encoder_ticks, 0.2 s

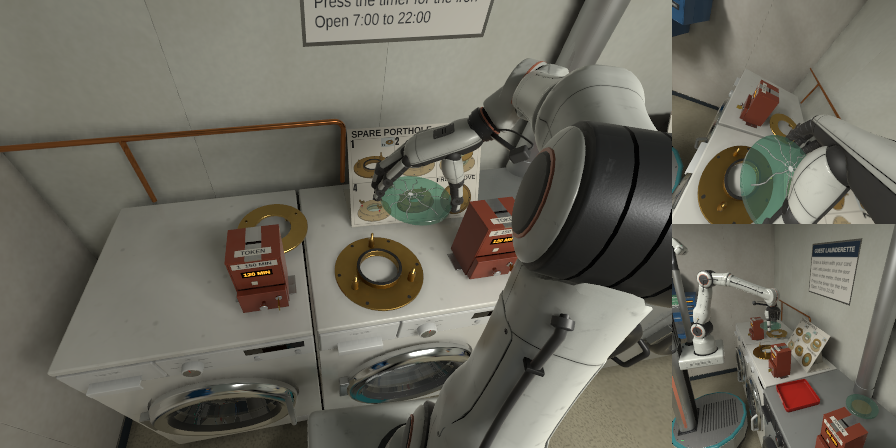R joints 27 10 97 9 99 -138, 536 -88 1113, 2 3 -100, 31 95 4, 136, tips 21 -18 174, 30 155 174, 6 155 175, -17 149 173, -40 147 146. Torso joints 519. Base. Head -6 46. Camera 21 148 1587, 69 -7 -72, -10 -99 0
2357,2161,3150,2150,3171,479,136,21,-18,174,30,155,174,6,155,175,-17,149,173,-40,147,146,519,0,0,2048,1982,2570

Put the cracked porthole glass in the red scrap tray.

2362,2162,3130,2138,3190,486,136,19,-1,177,29,138,178,6,143,177,-18,146,174,-40,147,146,519,0,0,2048,1983,2570
